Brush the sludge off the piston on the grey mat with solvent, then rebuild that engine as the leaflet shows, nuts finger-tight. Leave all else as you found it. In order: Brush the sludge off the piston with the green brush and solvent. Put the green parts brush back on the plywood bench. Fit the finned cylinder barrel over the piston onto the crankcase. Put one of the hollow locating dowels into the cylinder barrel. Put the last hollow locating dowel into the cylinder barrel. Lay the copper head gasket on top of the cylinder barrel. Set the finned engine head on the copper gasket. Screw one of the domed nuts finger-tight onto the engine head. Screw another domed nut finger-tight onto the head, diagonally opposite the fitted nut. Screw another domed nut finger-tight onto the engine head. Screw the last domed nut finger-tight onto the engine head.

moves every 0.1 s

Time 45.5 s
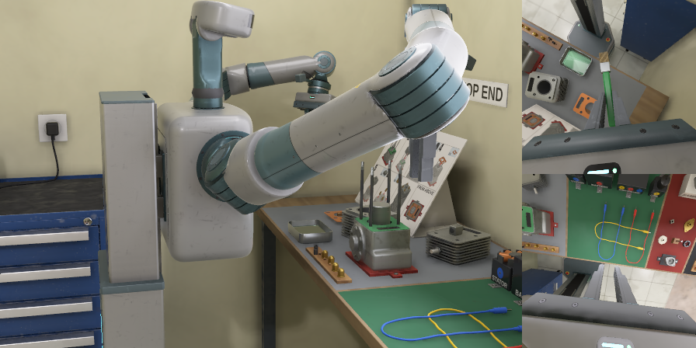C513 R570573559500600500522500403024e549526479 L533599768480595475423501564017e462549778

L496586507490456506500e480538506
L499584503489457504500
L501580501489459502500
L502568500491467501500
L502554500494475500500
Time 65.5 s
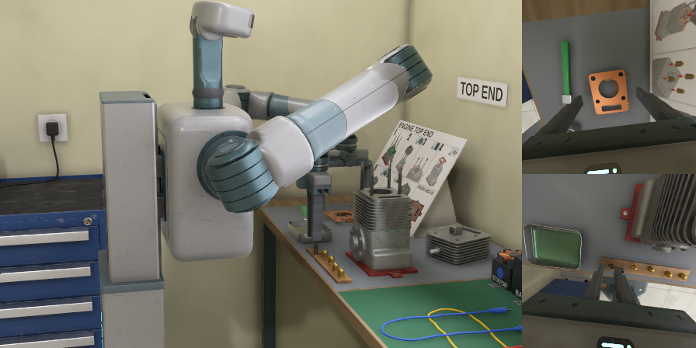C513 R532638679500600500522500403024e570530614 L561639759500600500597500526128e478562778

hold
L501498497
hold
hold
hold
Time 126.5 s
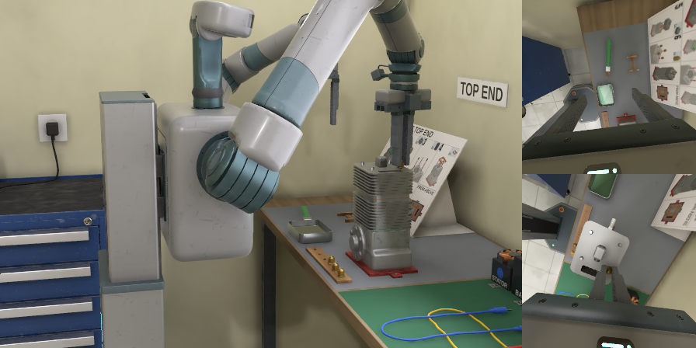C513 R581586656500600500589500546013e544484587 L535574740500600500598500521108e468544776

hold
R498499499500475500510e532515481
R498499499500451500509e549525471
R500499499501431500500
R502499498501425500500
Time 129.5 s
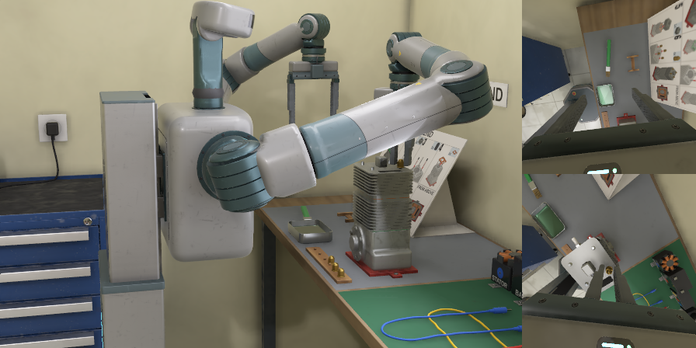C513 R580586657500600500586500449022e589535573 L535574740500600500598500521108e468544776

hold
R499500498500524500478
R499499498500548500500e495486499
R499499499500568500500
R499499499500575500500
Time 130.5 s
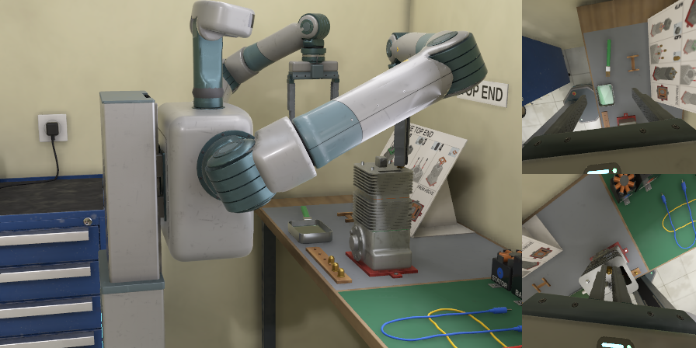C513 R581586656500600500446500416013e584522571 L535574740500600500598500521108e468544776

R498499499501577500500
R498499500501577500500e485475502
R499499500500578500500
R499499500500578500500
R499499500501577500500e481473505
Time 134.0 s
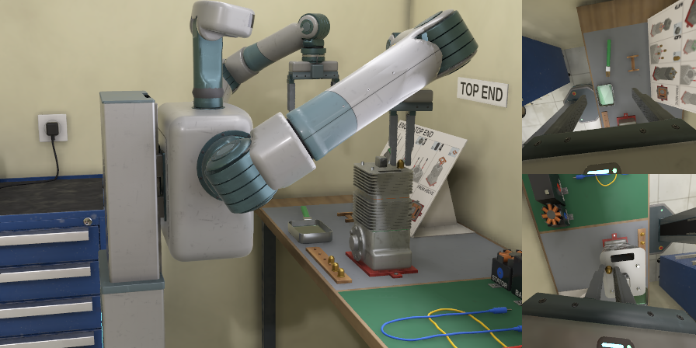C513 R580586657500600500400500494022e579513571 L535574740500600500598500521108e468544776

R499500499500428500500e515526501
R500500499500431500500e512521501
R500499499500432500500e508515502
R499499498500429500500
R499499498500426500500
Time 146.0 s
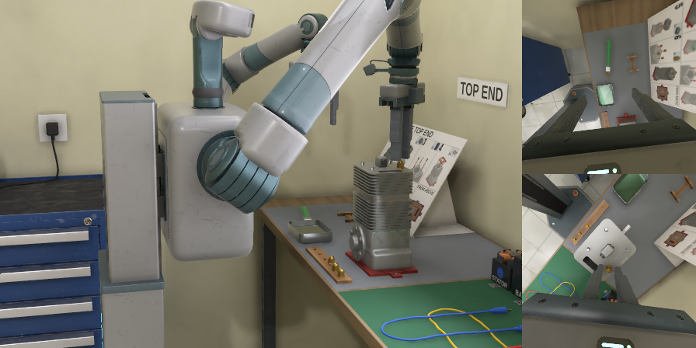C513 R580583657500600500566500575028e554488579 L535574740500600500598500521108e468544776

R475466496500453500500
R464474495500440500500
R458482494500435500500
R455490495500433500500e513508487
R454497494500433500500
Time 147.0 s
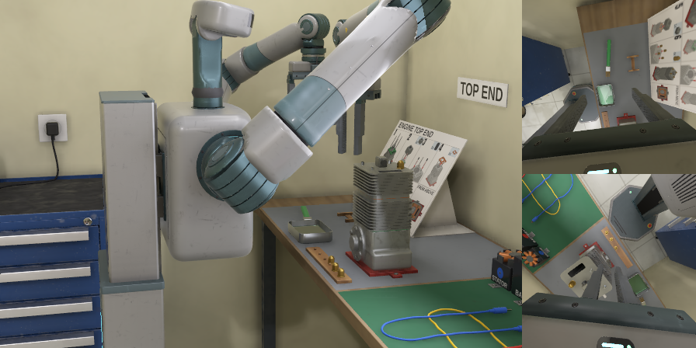C513 R549581654501600500410501544028e566497571 L535574740500600500598500521108e468544776

R479541497500433501500e532541513
R483543497500433501500e532545515
R486544498500433500500
R489545498500433500500
R490546498500433500500
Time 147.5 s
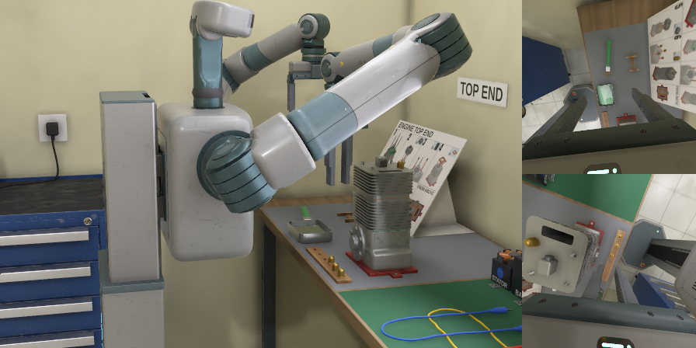C513 R544597653500600500408500460028e578514577 L535574740500600500598500521108e468544776

R492546498500433500500e524552516
R493546498500433500500e521551514
R495546498500433500500e518549513
R495547498500435500500
R496551499500443500500
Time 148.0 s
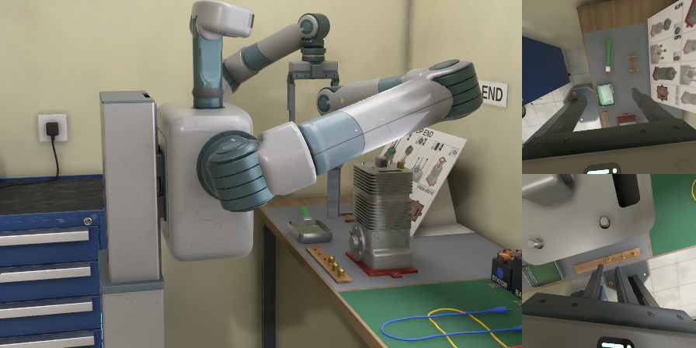C513 R541618653500600500488500401028e587535583 L535574740500600500598500521108e468544776

R497554499500453500500
R497552499500470500500
R498545499
R498529499
R499514498
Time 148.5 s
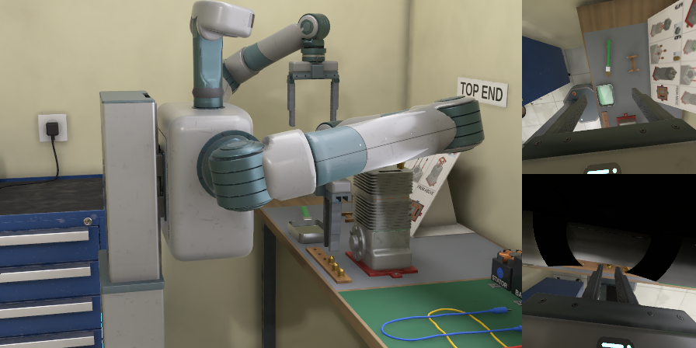C513 R540637653500600500522500403028e591552587 L535574740500600500598500521108e468544776

hold
hold
hold
R500508499
R500516499
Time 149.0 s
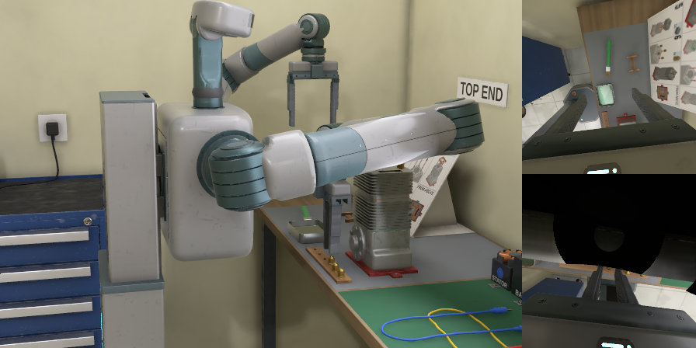C513 R540638653500600500522500402028e591553587 L535574740500600500598500521108e468544776

R500520499e501512503
R500517499
R500511499
hold
hold
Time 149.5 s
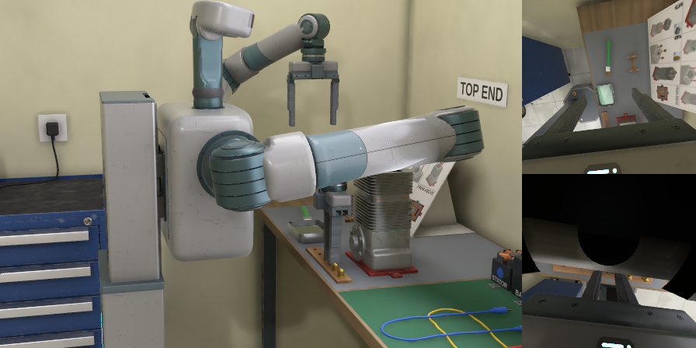C513 R541644653500600500522500402028e591557587 L535574740500600500598500521108e468544776

hold
hold
R499499499500500499472
hold
hold
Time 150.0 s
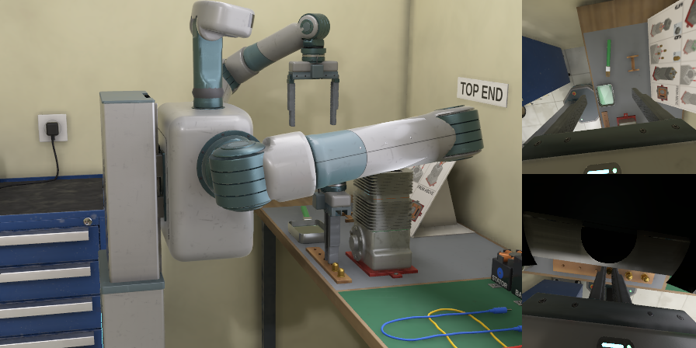C513 R541644653500600500522500402013e591557588 L535574740500600500598500521108e468544776

hold
R499492499501499500500
R499478499501496500500
R500458499500489500500
R500439499500481500500
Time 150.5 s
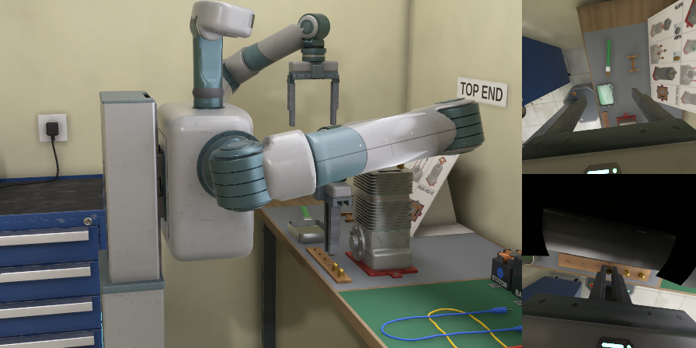C513 R541636653501600500529500404013e591553587 L535574740500600500598500521108e468544776

R501426500500474500500
R501420501500470500500
R503418502499468500500e491460491
R505417503499467500500e489462493
R509418506499467500500e489466496
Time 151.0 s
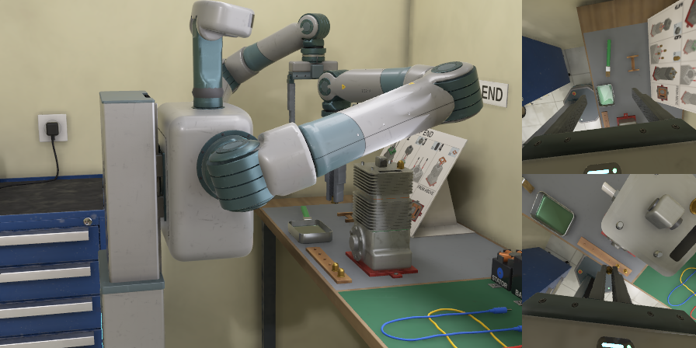C513 R542604654500600500566500425013e588536582 L535574740500600500598500521108e468544776

R513419510500468500500e489472500
R523431518500468500500e491482507
R535450528500469500500e494495515
R541474532500472500500
R540493531500477499500
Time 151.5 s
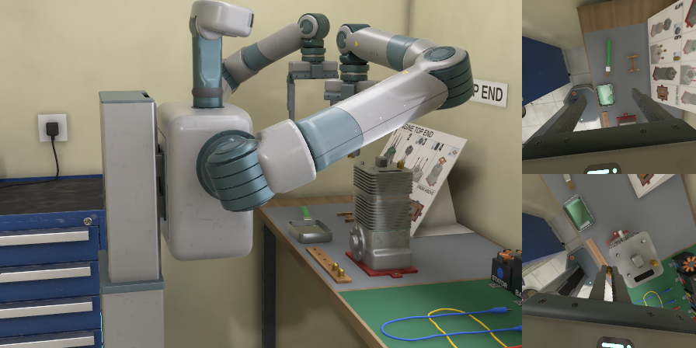C513 R554581664499600500592501460013e584530585 L535574740500600500598500521108e468544776

R530504523500484499500
R517505512
R507504504501496499500
hold
R500500499
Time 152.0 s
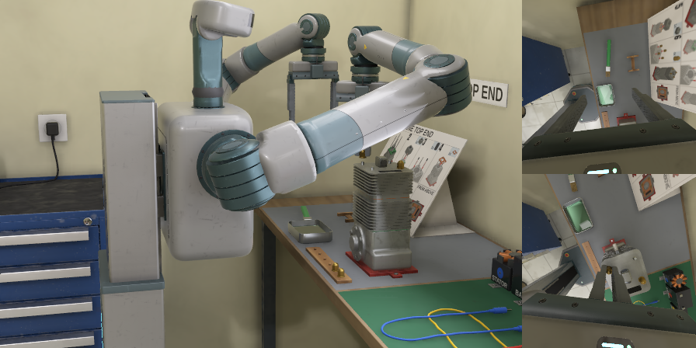C513 R560583669500600500596500471013e585533589 L535574740500600500598500521108e468544776

hold
hold
hold
R499502498
R499504498
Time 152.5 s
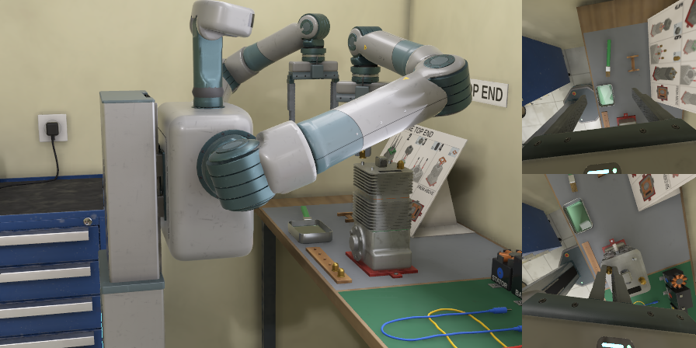C513 R560583669500600500596500471013e585533589 L535574740500600500598500521108e468544776

R499506498
R499506499
R499505499
R499504499500504500500
R499503499500524500500
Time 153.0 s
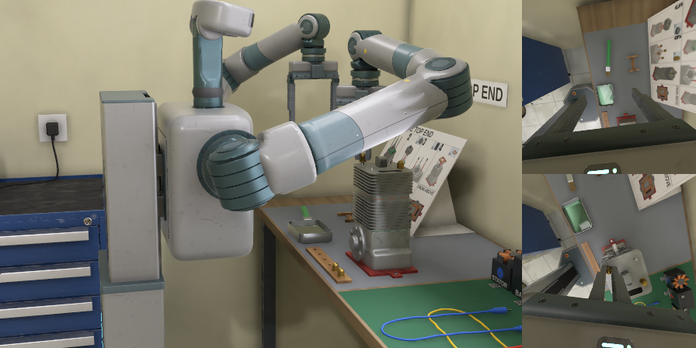C513 R560585669500600500595500470013e585535589 L535574740500600500598500521108e468544776

R499503498500548500500e495486497
R499503498500566500500
R499503498500574500500
R499501499500576500500
R499501499500577500500e490476495
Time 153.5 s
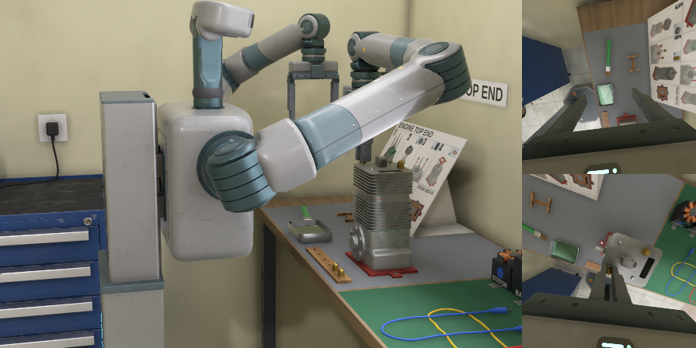C513 R560586668500600500542500409013e583527587 L535574740500600500598500521108e468544776

R499501499501577500500
R499501499501577500500
R499501499501577500500e486473496
R498501499501577500500
R498501499501577500500
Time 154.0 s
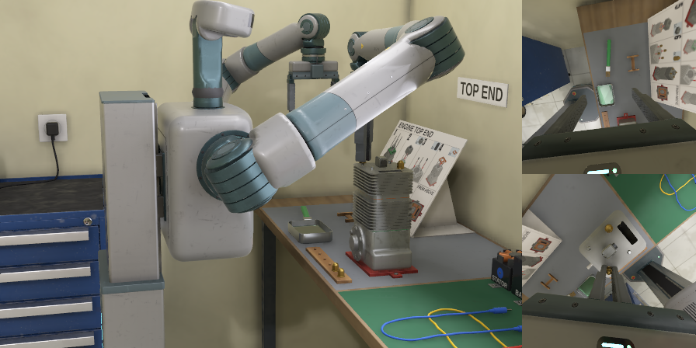C513 R560586668500600500438500421013e577516585 L535574740500600500598500521108e468544776

R498501499500576500500e480471500
R498501500500576500500
R498501500500576500500
R498501500501577500500e473470504
R498501500501577500500
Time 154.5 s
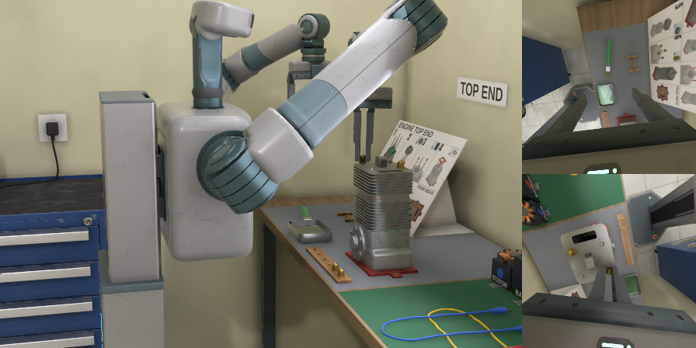C513 R560586668500600500404500529013e568504584 L535574740500600500598500521108e468544776

R498501500500577500500
R498501500500577500500e466470510
R498501500500576500500
R498501500500576500500
R498501500500576500500
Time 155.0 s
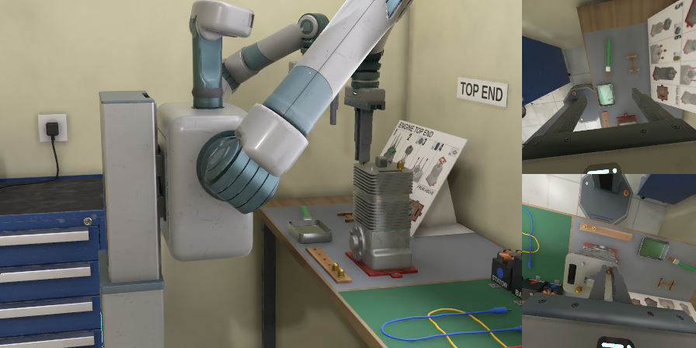C513 R560586668500600500471500596013e554491587 L535574740500600500598500521108e468544776

R499501500500577500500
R499501500500577500500e455479522
R499501500500573500500
R499501500500553500500
hold
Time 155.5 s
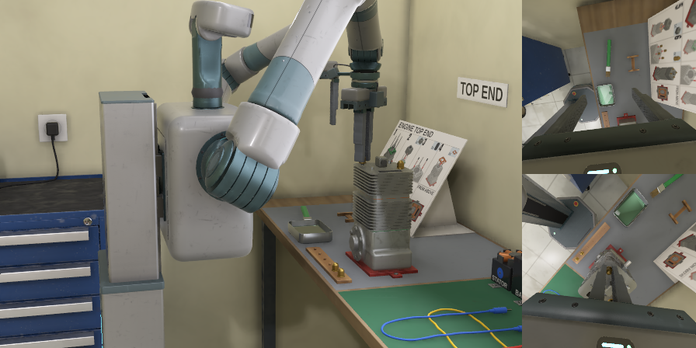C513 R560586668500600500567500574013e538482593 L535574740500600500598500521108e468544776

hold
hold
hold
hold
R499500499500475500510e527512491
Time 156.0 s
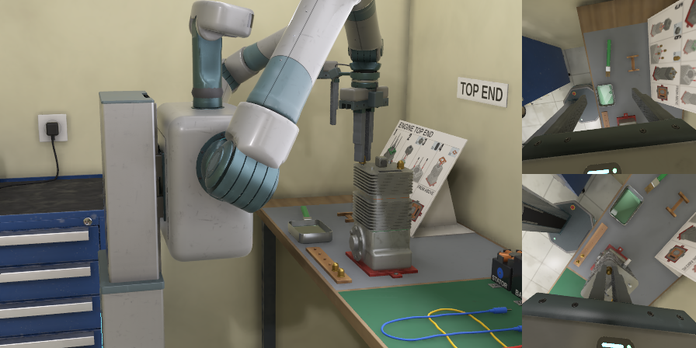C513 R560586668500600500573500568015e536482594 L535574740500600500598500521108e468544776

R499499499500451499509
R500499498500431499500
R501498498500425499500
R499498498500423500500
R499499499500423500500
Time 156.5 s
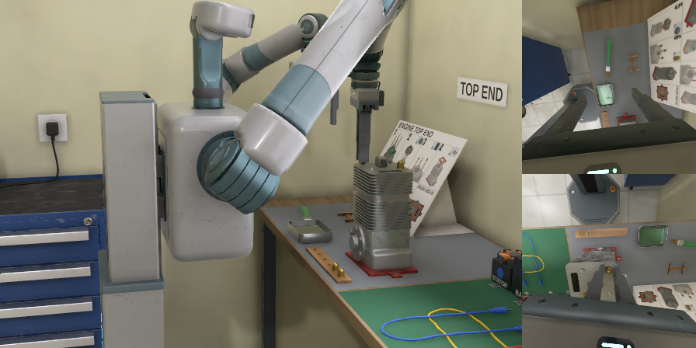C513 R560586668500600500486500599022e552490588 L535574740500600500598500521108e468544776

R499499499500423500500
R500500499500423500500
R500499498500424500500e533532496
R499499498500424500500
R499499499500423500500
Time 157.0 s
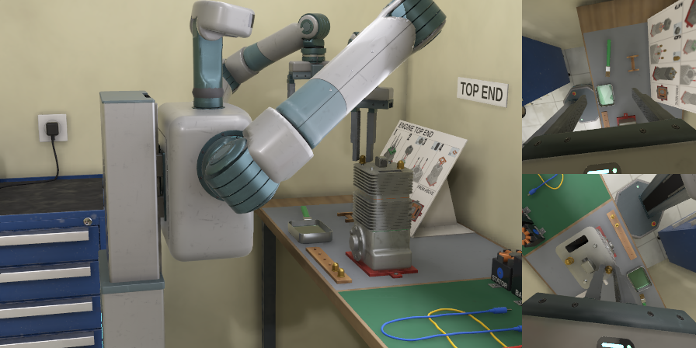C513 R560586668500600500406500533022e567503585 L535574740500600500598500521108e468544776

R499499499500423500500e525532501
R499500499500423500500
R499500499500423500500
R499500498500423500500
R499499498500424500500e516529504
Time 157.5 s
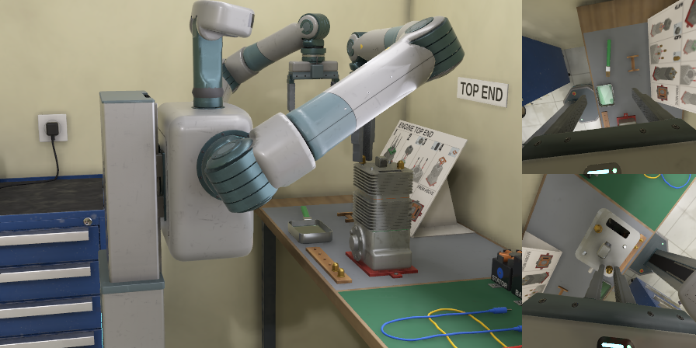C513 R560586669500600500421500439022e577516585 L535574740500600500598500521108e468544776

R499499498500427500500e511520503
R499499499500431500500
R499499499500431500500
R499500499500429500500e510524506
R500500499500426500500
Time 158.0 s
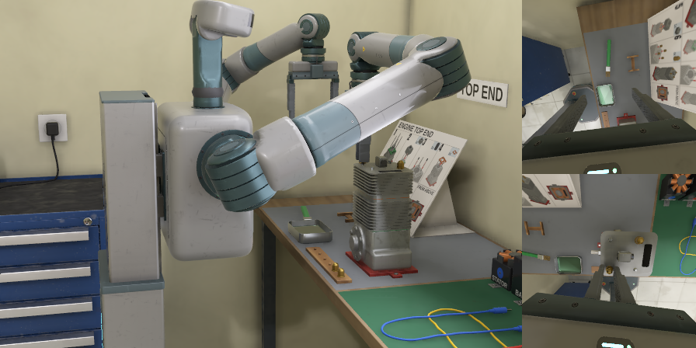C513 R560586669500600500510500400022e582525586 L535574740500600500598500521108e468544776

R500500498500424499500
R499499498500423499500
R498499498500423499500e507524508
R499499499500438500500
R499499499500462500500
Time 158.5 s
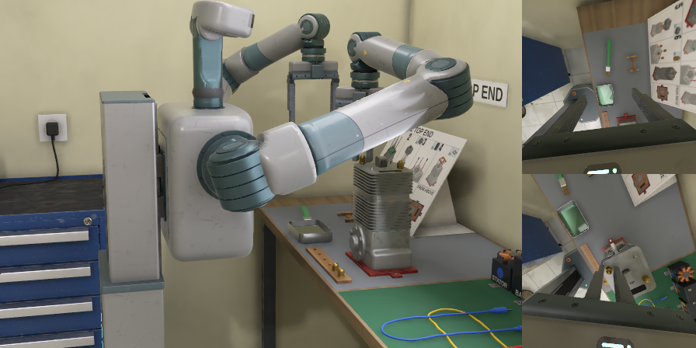C513 R560586668500600500592500460022e585535588 L535574740500600500598500521108e468544776

hold
hold
hold
hold
R499499499500523500478
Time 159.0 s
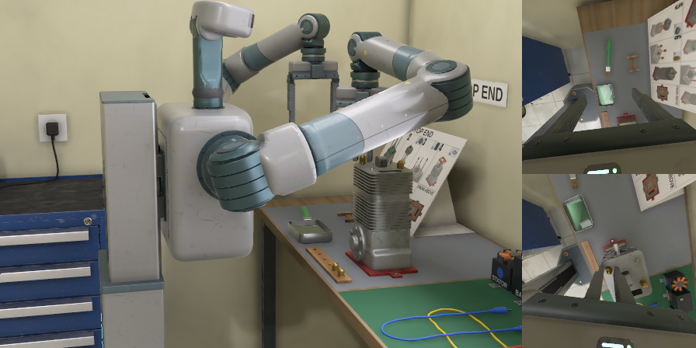C513 R560586668500600500596500473022e585536589 L535574740500600500598500521108e468544776

R499500499500547500500
R499499499500566500500e493479496
R499499499500573500500
R499499499500574500500
R499499499500575500500
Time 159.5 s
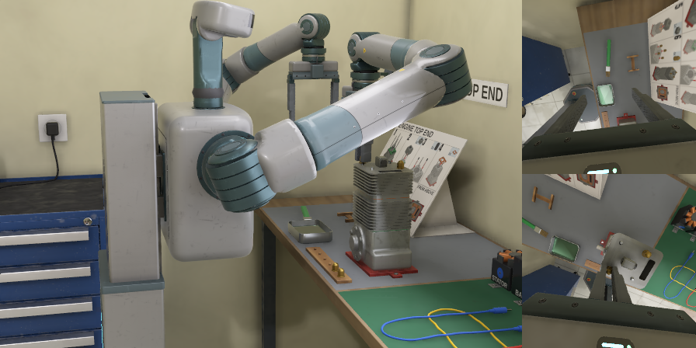C513 R560586668500600500537500407013e583529587 L535574740500600500598500521108e468544776

R499499499500575500500e489475496
R498499499500575500500
R498499499500575500500
R498499500501575500500e485473498
R498499500501575500500
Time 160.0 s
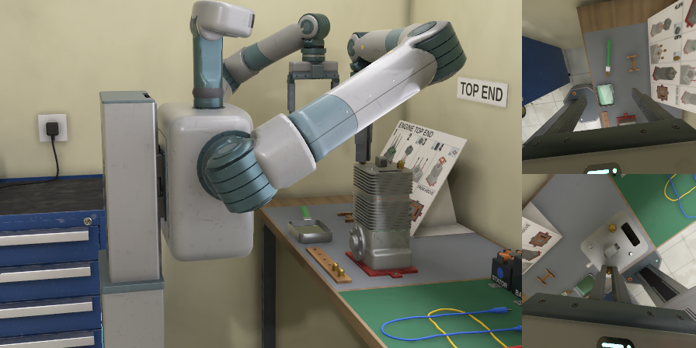C513 R560586668500600500436500423013e578518585 L535574740500600500598500521108e468544776

R498499500501574500500
R498499500501574500500e480471500
R498499500501574500500
R498499500501575500500
R499499500500575500500e474471504
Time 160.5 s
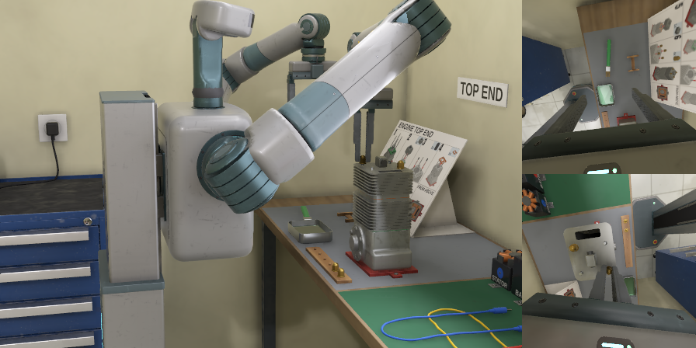C513 R560586668500600500402500518013e570506584 L535574740500600500598500521108e468544776

R499499500500575500500
R499499500500575500500
R499499500501575500500e467472509
R499499500501575500500
R499499500500574500500
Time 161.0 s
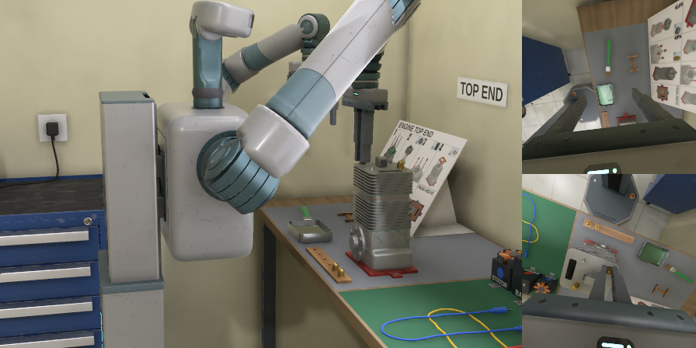C513 R560586668500600500468500595013e557493586 L535574740500600500598500521108e468544776

R499499500500574500500
R499499500500574500500
R499499500500575499500e456478520
R499499500500575499500
R499499500500571499500
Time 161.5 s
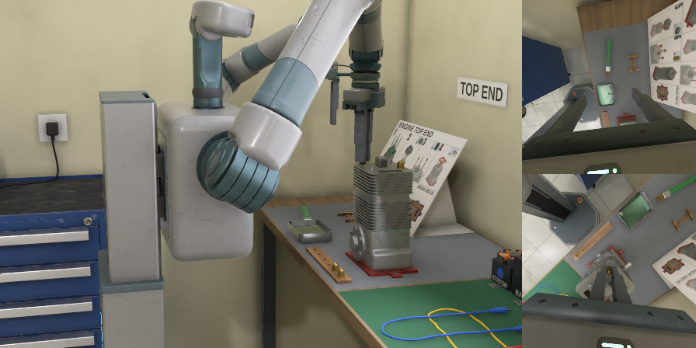C513 R560586668500600500567500574013e541484592 L535574740500600500598500521108e468544776

R499499499500551500500
R499499499500528500500
hold
hold
hold
